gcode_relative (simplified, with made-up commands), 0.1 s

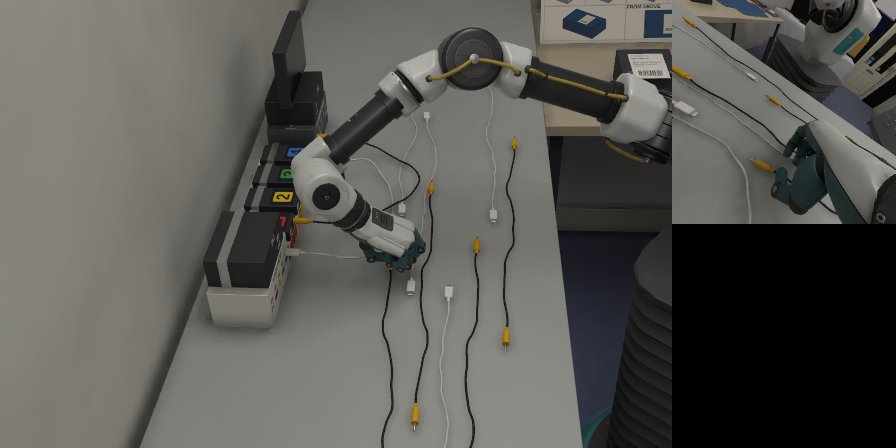R 427 -442 875, -10 -9 -99, -67 74 0, 7, tips 18 31 106, 18 63 108, 6 43 74, -10 40 66, -21 39 59. Base. Camera 1185 333 1815, -50 -61 -62, -73 68 -8

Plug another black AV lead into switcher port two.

G91 G1 X0.6 Y-2.4 Z-8.2 A0.0 B0.0 C0.0 S7.4
